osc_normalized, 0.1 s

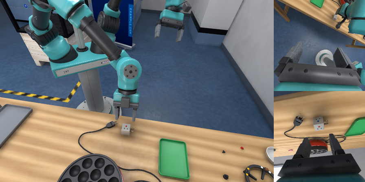R 734 -12 99, 35 -24 -90, 58 81 1, 56. L 566 290 306, 44 -38 -81, -45 -88 16, 94. Camera 1034 -163 565, -60 39 -69, 50 86 5

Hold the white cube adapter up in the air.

[0.009, 0.001, -0.074, -0.007, 0.000, -0.006, -0.19, 0.000, 0.000, 0.000, 0.000, 0.000, 0.000, -1.00]
